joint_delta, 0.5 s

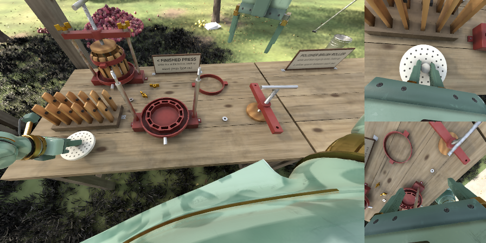R joints 139 61 -116 94 -113 123 -137, 470 -383 1137, -1 1 -100, -83 -56 0, 110. L joints 93 71 -109 117 74 -49 44, 490 296 876, 45 -23 -86, -46 -89 0, 21. Torso joints 307. Base. Head -21 56. Camera 144 -25 1330, 52 -20 -83, -36 -93 0

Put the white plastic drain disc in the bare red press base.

R500501500500500500500500 L513365543626462305815479 B500500500
